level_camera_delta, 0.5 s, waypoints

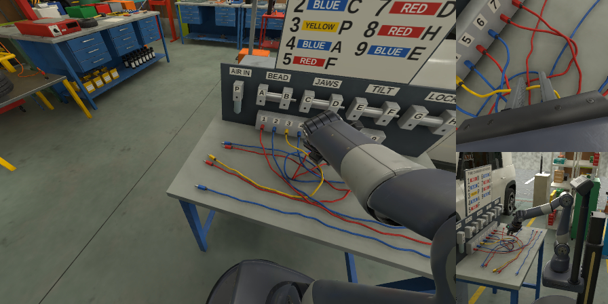R 323 427 375, 48 81 32, 56 0 -83, 27. Base. Camera 531, 0 73 69, 100 0 0

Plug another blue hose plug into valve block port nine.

R592503407500538500500 B500500500
